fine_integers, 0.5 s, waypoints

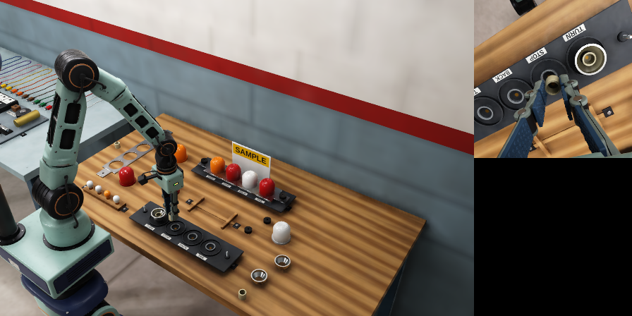R 339 -116 102, 0 1 -100, 25 97 1, 23. Base. Camera -475 -1001 1190, 65 48 -59, 59 -81 -1
33907,-11633,10205,-3992,-31110,-144,2277,0,0,0

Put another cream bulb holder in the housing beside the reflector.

33936,-12498,7535,-4148,-31154,-13,2011,-2,-7,0
